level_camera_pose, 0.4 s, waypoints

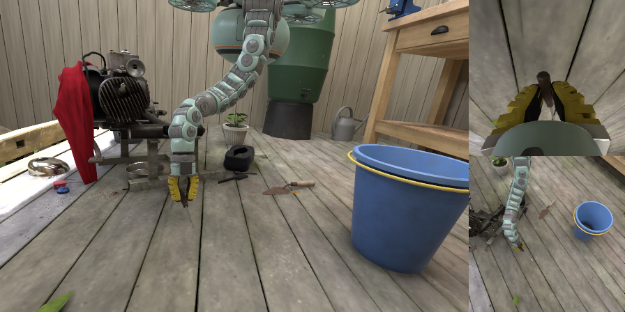R -117 328 645, 9 97 -24, 94 -1 34, 13. Camera 403, 3 29 96, 100 -9 0
R471582411509597476594499534013

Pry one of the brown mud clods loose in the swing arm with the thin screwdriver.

R471556411509597476594499534007
